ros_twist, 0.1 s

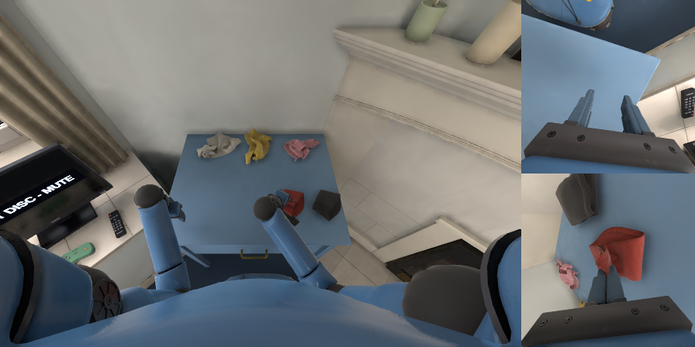R 455 -105 249, 50 -41 -77, -65 41 -64, 6. L 379 342 237, 6 3 -100, -10 99 3, 50. Base. Head 0 56. Camera 101 0 979, 56 0 -83, 0 -100 0

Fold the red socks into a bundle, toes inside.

right_twist: {linear: {x: -0.059, y: 0.030, z: -0.078}, angular: {x: -0.10, y: -0.28, z: -0.13}}
right_gripper: {position: 0.000}
left_twist: {linear: {x: 0.000, y: 0.000, z: 0.000}, angular: {x: 0.00, y: 0.00, z: 0.00}}
left_gripper: {position: 0.050}
cmd_vel: {linear: {x: 0.000, y: 0.000}, angular: {z: 0.00}}
head: {pan: 0.00, tilt: 0.00}
